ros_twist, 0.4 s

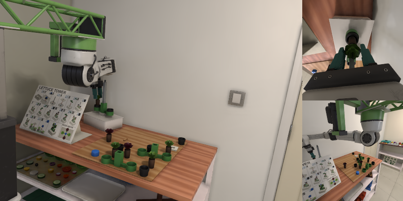R 898 323 197, 0 -18 -98, 100 0 0, 44. Base. Camera -458 -707 570, 89 40 -21, 43 -90 10

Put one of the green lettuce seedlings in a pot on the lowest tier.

twist: {linear: {x: 0.000, y: 0.001, z: -0.054}, angular: {x: 0.00, y: 0.00, z: 0.00}}
gripper: {position: 0.044}
cmd_vel: {linear: {x: 0.000, y: 0.000}, angular: {z: 0.000}}
